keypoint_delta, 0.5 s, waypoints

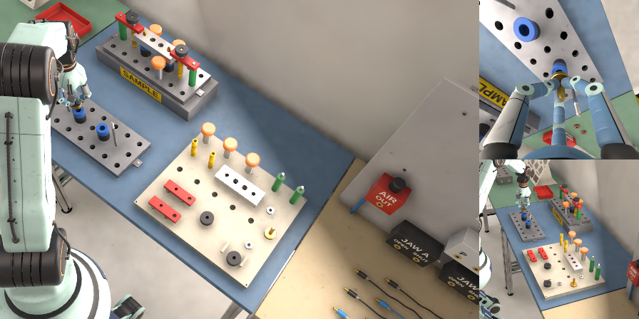R -327 1047 767, 0 100 -1, -98 0 22, 5, tips 0 -8 145, 10 7 146, -10 6 146. Base. Camera 1149, 14 86 50, 99 -16 0

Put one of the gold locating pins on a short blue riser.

R505514498501500501488498504t500518489i475487482m524487482 B500500500
